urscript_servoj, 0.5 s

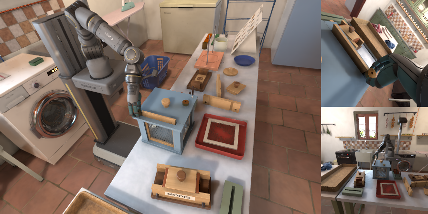R joints 48 33 32 91 -62 55 91, 500 -278 193, 0 0 -100, 19 -98 0, 21, tips 12 22 104, 20 56 105, 5 55 105. Torso joints 571. Base. Camera 831 -668 659, -37 64 -67, 90 42 -10
servoj([0.8345, 0.5678, 0.5581, 1.5847, -1.0790, 0.9560, 1.5925])
rq_move(190)
set_thumb([0.012, 0.022, 0.104])
set_index([0.020, 0.056, 0.105])
set_middle([0.005, 0.055, 0.105])
set_torso([0.571])
set_base([0.000, 0.000, 0.0000])

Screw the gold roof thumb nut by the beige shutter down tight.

servoj([0.6985, 0.6855, 0.4852, 1.3773, -1.0147, 1.2444, 1.8227])
rq_move(238)
set_thumb([0.013, 0.031, 0.102])
set_index([0.019, 0.050, 0.104])
set_middle([0.005, 0.050, 0.103])
